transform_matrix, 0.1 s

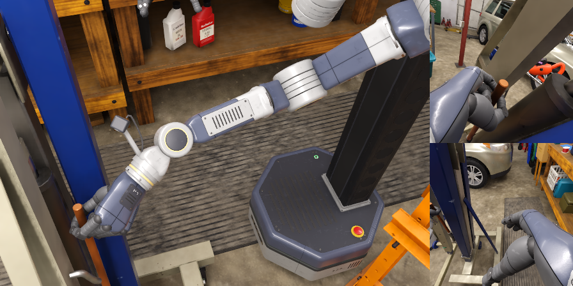R 511 -78 1152, 12 63 -76, 97 -25 -5, 96, tips 15 -12 123, 21 106 124, 4 106 125, -13 107 122, -28 104 102. L 788 296 992, 85 -11 -51, -23 -96 -18, 0, tips 18 -44 107, 19 -53 109, 6 -46 61, -10 -43 56, -22 -42 51. Camera 639 697 1658, -18 -60 -78, -96 28 0
right matrix: 0.219 0.968 0.125 0.511 0.734 -0.247 0.632 -0.078 0.643 -0.047 -0.765 1.152; gripper: 0.096; thumb: 0.015 -0.012 0.123; index: 0.021 0.106 0.124; middle: 0.004 0.106 0.125; ring: -0.013 0.107 0.122; little: -0.028 0.104 0.102
left matrix: 0.471 -0.231 0.851 0.788 -0.273 -0.956 -0.109 0.296 0.839 -0.181 -0.513 0.992; gripper: 0.000; thumb: 0.018 -0.044 0.107; index: 0.019 -0.053 0.109; middle: 0.006 -0.046 0.061; ring: -0.010 -0.043 0.056; little: -0.022 -0.042 0.051

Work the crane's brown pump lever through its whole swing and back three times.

right matrix: 0.219 0.968 0.124 0.511 0.733 -0.247 0.634 -0.078 0.644 -0.048 -0.764 1.151
left matrix: 0.491 -0.245 0.836 0.798 -0.280 -0.953 -0.115 0.294 0.825 -0.178 -0.537 0.992; thumb: 0.021 -0.062 0.094; index: 0.023 -0.035 0.096; middle: 0.006 -0.045 0.063; ring: -0.011 -0.043 0.056
